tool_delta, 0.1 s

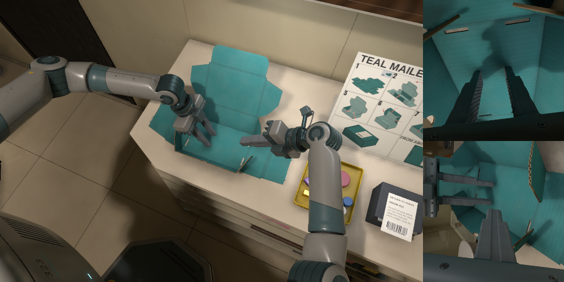R 33 836 411, -73 61 30, 57 79 -23, 0. L -85 916 467, 35 92 -15, 38 0 92, 36. Base. Camera 934, -8 89 44, 100 9 0

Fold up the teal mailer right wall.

R501515461500500500501 L500500501 B500500500
